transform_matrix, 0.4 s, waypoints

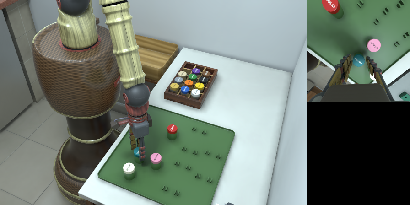R 454 -335 802, 0 1 -100, 66 -75 0, 50. Camera 763 -1010 1702, -26 70 -66, 94 35 0
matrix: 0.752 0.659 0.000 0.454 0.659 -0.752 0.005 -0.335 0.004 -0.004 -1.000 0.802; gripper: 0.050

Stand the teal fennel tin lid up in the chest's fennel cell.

matrix: 0.752 0.659 0.002 0.454 0.659 -0.752 -0.002 -0.335 0.001 0.003 -1.000 0.800; gripper: 0.036
